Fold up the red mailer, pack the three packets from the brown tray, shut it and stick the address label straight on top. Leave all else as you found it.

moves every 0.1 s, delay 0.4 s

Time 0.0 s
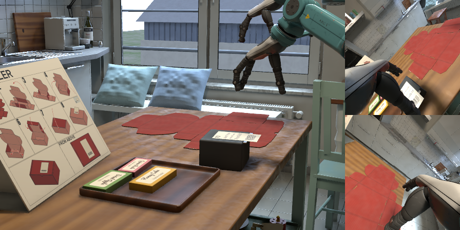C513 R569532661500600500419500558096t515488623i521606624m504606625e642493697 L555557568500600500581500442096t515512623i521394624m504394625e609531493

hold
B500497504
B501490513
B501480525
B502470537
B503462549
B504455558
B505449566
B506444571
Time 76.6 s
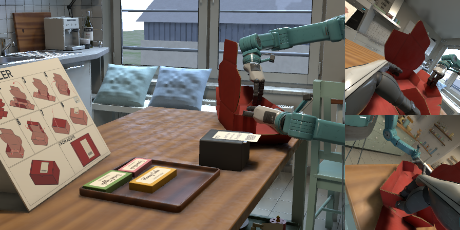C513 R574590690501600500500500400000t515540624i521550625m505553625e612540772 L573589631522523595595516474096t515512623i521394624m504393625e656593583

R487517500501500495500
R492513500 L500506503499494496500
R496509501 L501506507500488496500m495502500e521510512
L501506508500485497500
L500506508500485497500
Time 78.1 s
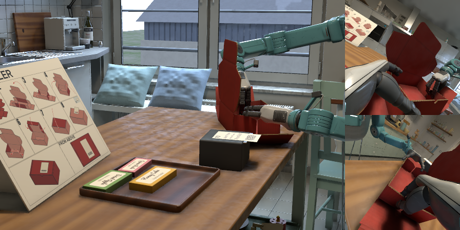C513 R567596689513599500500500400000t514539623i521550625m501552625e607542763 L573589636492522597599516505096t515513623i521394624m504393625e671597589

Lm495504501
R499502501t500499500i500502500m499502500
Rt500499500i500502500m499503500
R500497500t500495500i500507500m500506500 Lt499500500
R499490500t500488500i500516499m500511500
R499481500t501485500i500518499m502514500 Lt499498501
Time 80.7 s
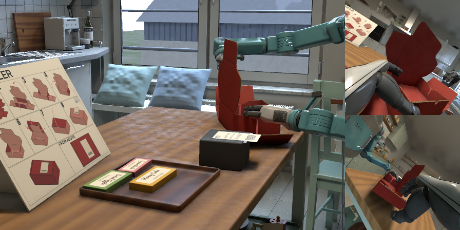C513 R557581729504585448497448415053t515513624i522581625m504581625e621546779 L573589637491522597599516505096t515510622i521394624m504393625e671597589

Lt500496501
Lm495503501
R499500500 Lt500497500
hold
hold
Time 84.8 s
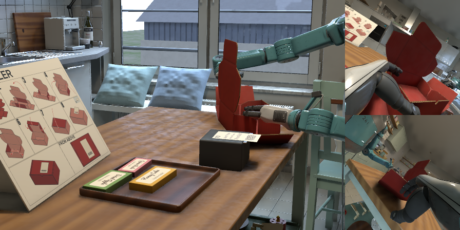C513 R557592729503583444497444417053t515513624i522581625m504581625e620551775 L573589637491522597599516505096t516509622i521394624m504393626e671597589

Lm495503500
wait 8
Lm494502501
hold
hold
hold
hold
hold
hold
R501495489
R502489477 Lm495504500
R502484473
R502483474
R502483474
R502485473e499494502
R502488472
R503491471
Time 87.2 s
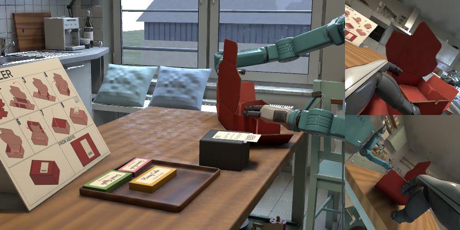C513 R558586719503583444497444417053t515513624i522581625m504581625e622550777 L573589637492522597599516505096t516509622i521394624m504394625e671597589

R503496468 Lm495502500
R503498467m501504501 Lt500499501
R503501467 Lm502499500
R504503470m501502501 Lt500501501m505498500
R503509472 Lt500504500m505498500
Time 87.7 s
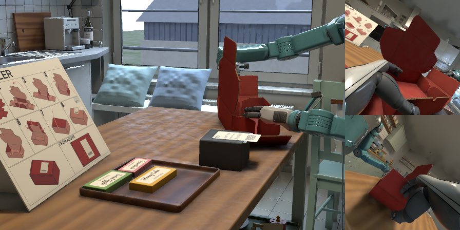C513 R559580705503583444497444417052t515513624i522581625m504579625e620549776 L573590636492523597599514505096t515508622i521394624m500396625e671597589

R502513474e494505490 Lt500504500
R501518481 Lm501499500
R500519487m499500500 Lt500501500
R500514494
Rm499498500
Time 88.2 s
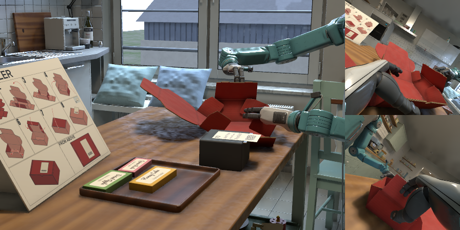C513 R560583689503583444497444417053t515513624i522581625m505582626e617552771 L573590636492522597599513505096t515511623i521394624m504394625e671597589

hold
Rm500495499
Rm500494499 Li499500500
R498503500t500503500i500497500m500496500
R493504499503500500500t500505500i500495500m500495500
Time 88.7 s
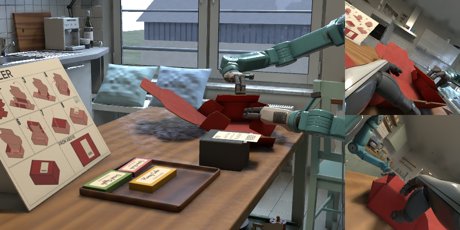C513 R560587685503582443498443418055t515513624i522581625m504585626e616555769 L573590636492522597599513505096t515512623i521394624m504394625e671597589

R488506499506499500500
R490508499510498501500t500504500i500495500m500495500 L499501500
R496510499512498502500t500504500i500496500
R500510500514498504500i500496500m499500500
R501513501514498506500t500503500i500496500m499500500
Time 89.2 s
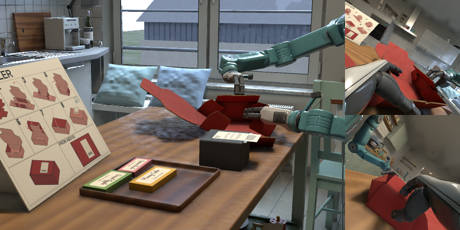C513 R558588685503584446498446416047t515517624i521576625m504582625e614554766 L573590636492522597599513505096t515512623i521394624m504394625e671597589

R502516501513498509500t500503500i500496500m500500501
R504518502511499511500t500504500i500496500m500500502 Li500501500
R504520503510500512500i500496500m500499502
R505522503509500512500t500503500i500496500m501499502
R504523503508500512500t500503500i500496500m502497502e506497509 Li500499499
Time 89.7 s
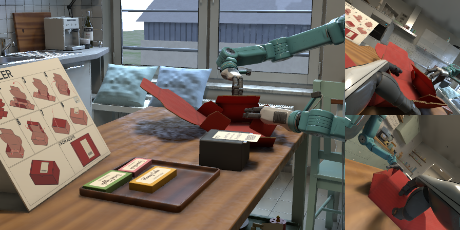C513 R557589685495592462506462408043t515521624i521570625m504589623e612549766 L573590636492522597599513505096t515512623i521394624m504394625e671597589

R504521505508501511500t500503500i500496500m503497502 Li500499500
R504520506507500511500t500503500i500496500m504496502 Lt499497501
R504518506505499511500t500503500i500496500m504495502
R504518506503499512500i500496500m505494503 Lt499498501
R504518506503499512500t500502500i500496500m506493503
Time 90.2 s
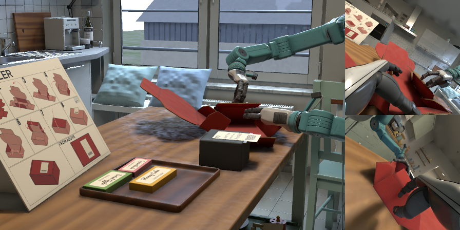C513 R557593686472591470512472405044t515526624i521564625m500607623e616547772 L573590636492522597599513505096t516514623i521394624m504394625e671597589

R504517506503498511500t500502500i500496500m507493504
R504516505503498509500i500495500
R504514504504498505500t499502500i500495500
R504512503i500495500
R503515502i500496500m511487504
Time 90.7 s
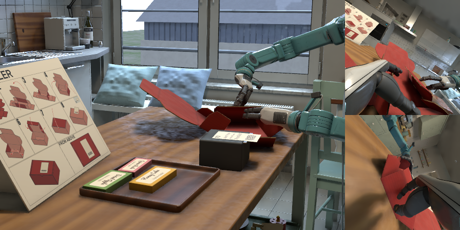C513 R557596688451581469517474405042t516530624i521558625m494617621e622550777 L573590636492522597599513505096t515512623i521394624m504394625e671597589

R503518502t500501500
R503521502505498499500t500501500
R503522502t500501500
R503522502t500501500
R503521502t500501500
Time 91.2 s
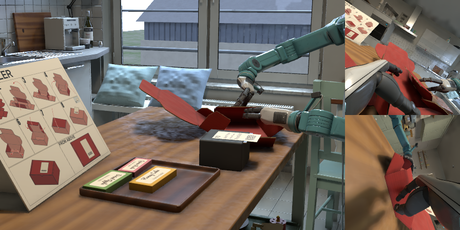C513 R557597689446578468518473405039t515532624i522551626m491621620e624552778 L573590636492522597599513505096t515512623i521394624m504394625e671597589

Rt500502500
R502517501
R502517501t500502500 Lt499499500
Rt500502500
Rt500502500
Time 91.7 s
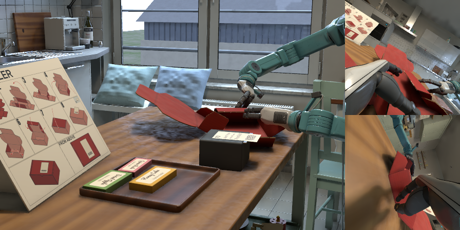C513 R557600689445577466519471406039t515534624i521551625m489624618e625555777 L573590636492522597599513506096t515512623i521394624m504394625e671597589

Rt500502500
Rt500502500
Rt500502500 Lt500499500
Rt500502500
Rt500502500 Lt501498500
Rt500502500
Rt500503500 Lt501497500
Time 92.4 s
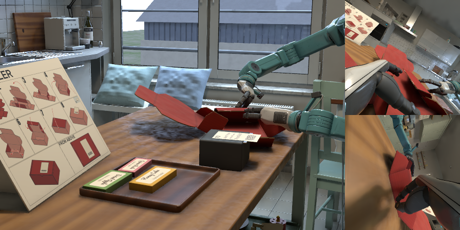C513 R557600689445576466519471406035t515537624i521551625m489624618e625555777 L573590636492522597599513506096t515512623i521394624m504394625e671597589

Lt500497500
Rt500504500 Lt500497501
Rt500503499i499497499m515481508
Rt500507498i499495498m515479508
Rt500504499i499496499m515480508 Lt499499500
Rt501503499
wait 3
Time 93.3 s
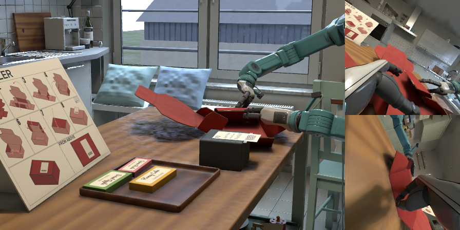C513 R557600689445576466519471406031t515542625i521551626m489625618e625555777 L573590636492522597599513505096t516508623i521394624m504394625e671597589

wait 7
Ri500498499
hold
Rt501503498 Lt499498501
hold
hold
Rt501504499 Lt499499500
Ri501501500
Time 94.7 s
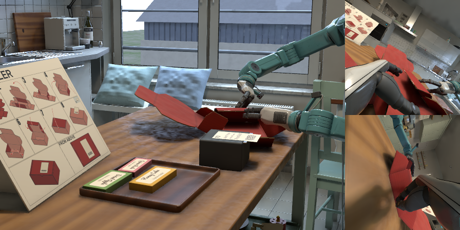C513 R557600689446576466519471406032t514539624i521548625m489625618e625555777 L573590636492522597599513505096t516508623i521394624m504394625e671597589

Lt499500499
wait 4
Lt500500501
hold
Rt500504499i500502500
Ri500502500
Rt500504498i500502500 Lt501499500
hold
hold
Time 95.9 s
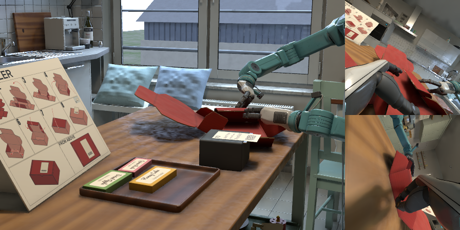C513 R557600689446576466519471406033t514539624i521548625m489625618e625555777 L573590636492522597599513506096t515509623i521394624m504394625e671597589

Rt501503499 Lt500499500
Lt500498500
hold
Lt499499501
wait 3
Lt499499499
hold
hold
Lt499500500
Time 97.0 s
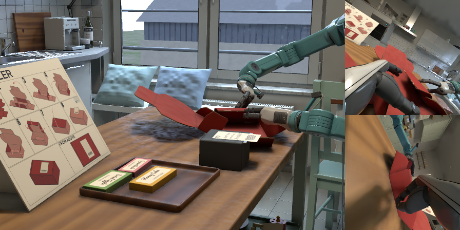C513 R557600689446576466519471406033t514539624i521548625m489625618e625555777 L573590636492522597599513506096t516508624i521394624m504394625e671597589

hold
hold
hold
hold
Ri501502500
hold
hold
Lt500499500
hold
hold
hold
hold
hold
hold
hold
Ri500502500
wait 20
Lt501500500
hold
hold
hold
Lt499500500
hold
Ri500502500
hold
hold
Ri501502500
Lt499499501
hold
hold
Lt499499500
hold
hold
Lt499499500
hold
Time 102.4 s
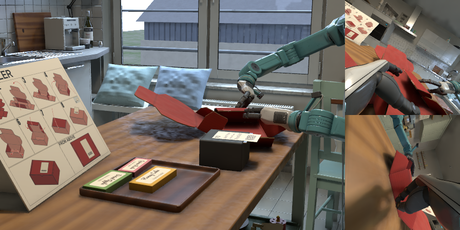C513 R557600689446576466519471406033t514539624i522548625m489625618e625555777 L573590636492522597599513506096t516508623i521394624m504394625e671597589

hold
hold
hold
hold
hold
hold
hold
Ri500502500
hold
hold
Ri500502500
Ri500502500
Lt500499500
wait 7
R503508502t500501499i501505501m512480507 L499489498t500492503i500505501m500506500
R503501503t500492500i502515503m513468509 L498477497t499493502i500511501m500511500
R502494504t500483500i501522502m513460508 L499470496500500500500t500496501i500513501m500512500
R502490508t500482501i500524500m513455507 L500470496t500501500i500512500m500512500
R502489519507502494500i499517499m510458503e499479510 L500471497i500511500m500512500
R502489529508506490500t501495500i499507498m508458497e503475514 L499473497499501500500i500511500m500512500
R503488533508507488500m506463492e505475514 L496481498496506502500i500511500m500512500
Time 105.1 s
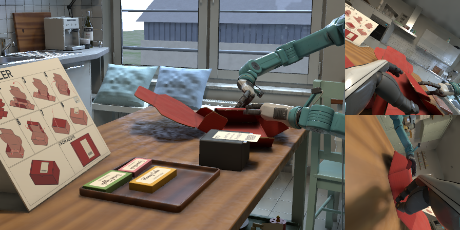C513 R558598688447578467519473406037t514535624i522554627m492619621e624552778 L572584635492522597599513505084t515502625i521403626m504402625e669596586

R504485533508508487500t501500500m504469491e507478513 L494490501492511504500t500494501i500501500m500500499
R502477530507508486500m501488496e505478510 L493496502490514505500t500478500i500508499m500503499
R501468525506508485500m499509503 L493497501489515505500t500497500i500503500m500504500
R499460516506506484500t500501500i500499500m499515505 L493496501489514505500t500498499m500504501
R496454505507505482500 L493496501489514505500t500498499m500503501
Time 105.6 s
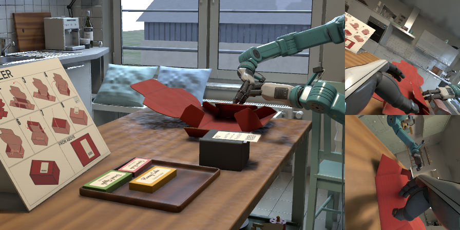C513 R560590700456587477510479403034t515520624i521573625m505564622e627542785 L572571634497526596599515499067t516503625i521421626m504421625e661593580

R493452493507504482500m500506502 L493496501489514505500t500491499m500501500
R493455483507504483500 L494496501489514505500t500490500
R493467471507503486500e466478466 L494496502489514505500t501485498i500511498m500506498
R493480464506502489500 L494496503489514505500t500498500i500501500m499500500
R496491474504502494500 L493496503490514505500t499500500m500499500
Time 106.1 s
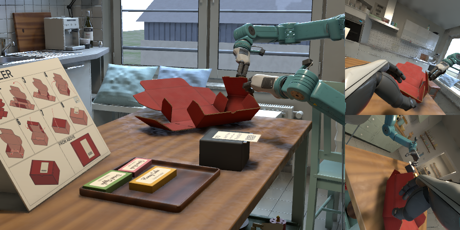C513 R561571709481598491493489401036t515520624i521573625m504571625e620531782 L569569635518545587593521470052t515491625i521424626m504424626e645585574

R499497490 L494496503490514506500m500497501
L495496504489514506500i500498500
L495496504489514506500
L494497503489513506500
L495497504489513506500
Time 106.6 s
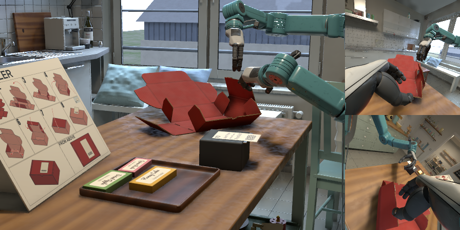C513 R558558696500600501488501401037t515521624i521572625m504573625e608524769 L566568635533563570580522443041t515482624i521426625m504425625e630575574

L496497506489513506500
L496497507489513506500
L496498507489513507500
L496499507489513508500
L497500509489512509500
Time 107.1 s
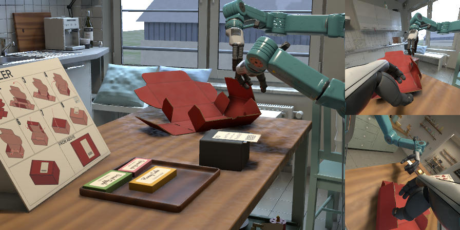C513 R558558696500600501487501401037t515521624i521572625m504573625e608524769 L564567636540579547560516422043t515482624i521425625m504424625e618564578

L498500511489512510500
L498502513490511511500
L499504515491509512500
L501506519492507514500
L503508522493506516500
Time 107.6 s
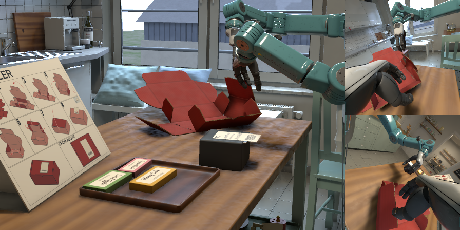C513 R558558696500600501487501401037t515521624i521572625m504573625e608524769 L562566640535591521538506408043t515482624i521425625m504424625e611555584

L504510524495505517500
L503510523496504516500
L502506514497502510500
L501502505499501504500
hold
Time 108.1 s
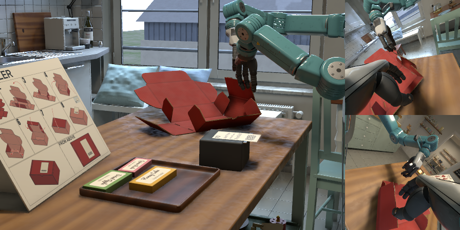C513 R558558696500600501488501401037t515521624i521572625m504573625e608524769 L562570649513599503524500403043t515482624i521425625m504424625e610556587

hold
hold
hold
hold
R501499500
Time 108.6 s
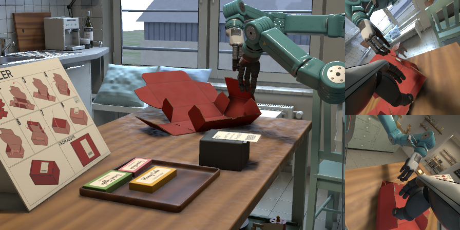C513 R558558696500600501488500401037t515521624i521572625m504573625e608524769 L562572653500600499521500402043t515482624i521425625m504424625e611557588

hold
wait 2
R499501499502507498500
R498503497504514497500
R497504495505517496500
R497504495506517496500
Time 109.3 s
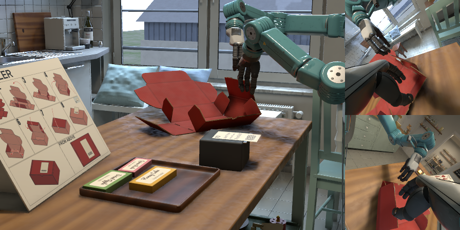C513 R559558696500600501488500401037t515521624i521572625m504573625e608524769 L562572653500600500521500402043t515482624i521425625m504424625e611557588

R498503495506517497500
R498503495506518497500
R497504495505518497500e496490493
R497504496506517496500
R497504496506517496500
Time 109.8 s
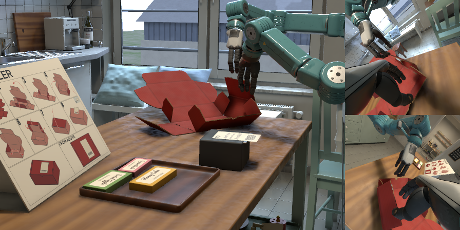C513 R558560695508599509460511409037t515521624i521572625m504573625e607521767 L562572653500600500521500402043t515482624i521425625m504424625e611557588

R497504496505518497500
R497504497505518497500
R498505496506517496500
R498507496506517496500
R499510497506516497500
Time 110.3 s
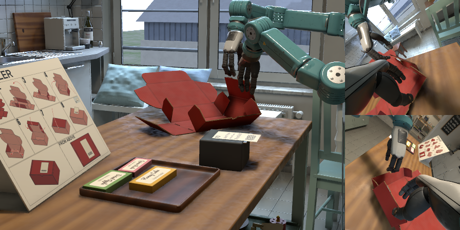C513 R556562693519597514435523428037t515521624i521572625m504573625e604517762 L562572653500600500521500402043t515482624i521425625m504424625e611557588

R501513500504512498500
R504518502502507499500
R506520503501503499500
R506519504e503505507
R504512503
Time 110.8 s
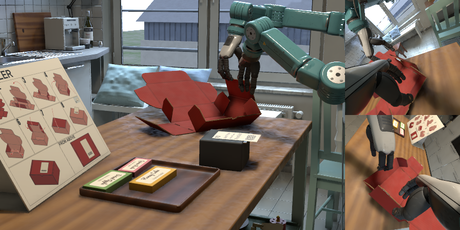C513 R556566691529594517419534452037t515521624i521572625m504573625e601516756 L562572653500600500521500402043t515482624i521425625m504424625e611557588

hold
hold
hold
Rt500505500i500496500m500495500 L506500493500499500500
L511500486
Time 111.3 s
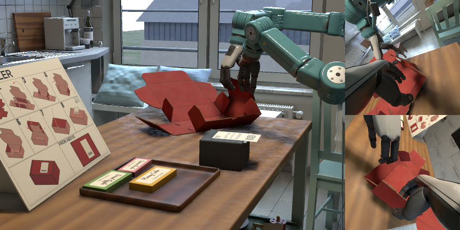C513 R559574693530594517418535455037t515521624i521572625m504573625e602518758 L562572653500600500521500402043t515482624i521425625m504424625e611557588

Rt500505500i500496500m500495500 L514500482500499500500
Rt500504500i500496500m500495500 L513500483500498500500
R500501500t500504500i500496500m500495500 L508500489
Rt500504500i500496500m500495500 L503500496
Rt500504500i500496500m500495500
Rt500504500i500496500m500495500
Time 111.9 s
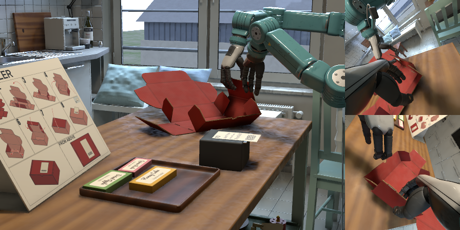C513 R559574692531594517418535455027t515526624i521568625m504567625e602518758 L567572647500600500523500403043t515482624i521425625m504424625e614560581

Rt500504500i500495500m500495500
Rt500504500i500495500m500495500
Rt500504500i500495500m500495500
Rt500504500i500495500m500495500
Rt500504500i500495500m500495500
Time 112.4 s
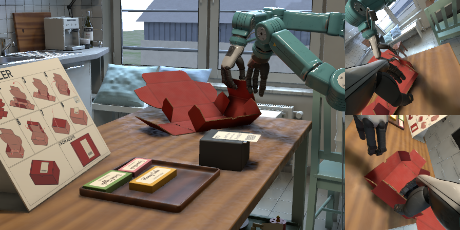C513 R559574693531594517418535455014t515532624i521562625m504559625e602518758 L568572646500600500523500403043t515482624i521425625m504424625e615560580

R500500500500499500500t500505500i500495500
R501500499500492500500t500507497i499496498m500497498
R502500499500485500500t502522490i499487493m500492495
R502500498500482500500t505535481i498479488m501488492
R501500498500481500500t505537479i498476487m501487492
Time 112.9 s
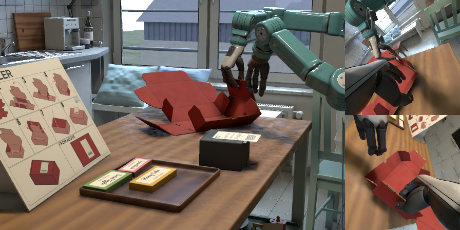C513 R559574692531594517418535454002t515537625i521554626m504553626e602518758 L568572646500600500523500403043t515482624i521425625m504424625e615560580

R502500498500480500500i497476486
R502500498500481500500i498475486
R502499498500481500500m502489494
R502500498500481500500
R503500499500481500500
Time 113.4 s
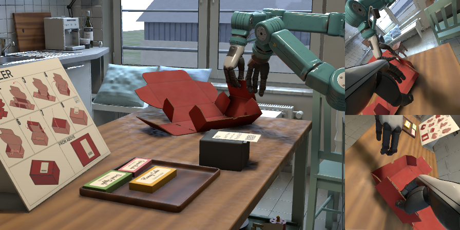C513 R559574692525594525434535433000t517541623i521553625m504550624e602520758 L568572646500600500523500403043t515482624i521425625m504424625e615560580

R503500499500481500500e500499499
R502499499500480500500
R502499499500480500500
R503500499500481500500
R502500499500481500500
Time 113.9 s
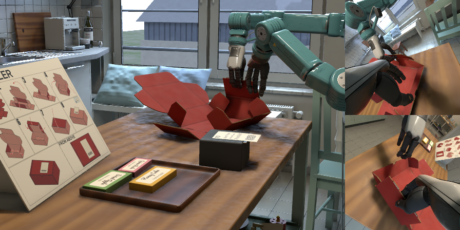C513 R560574691515594531461534415000t517540623i521553625m505550624e601521756 L568572646500600500523500403043t515482624i521425625m504424625e615560580

R502500499500481500500t502535480
R502501499500482500500
R502500499500489500500
hold
hold
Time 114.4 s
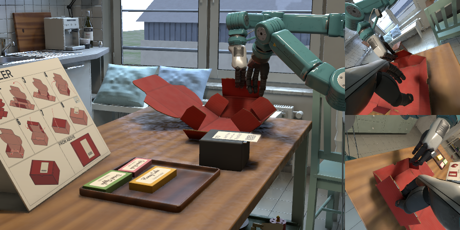C513 R561574691503594534493534406000t517540623i521553625m505550624e600522754 L568572646500600500523500403043t515482624i521425625m504424625e615560580

hold
R500500499500492500500
R500500497500484500500
R500500496500480500500
R500500497501482500500
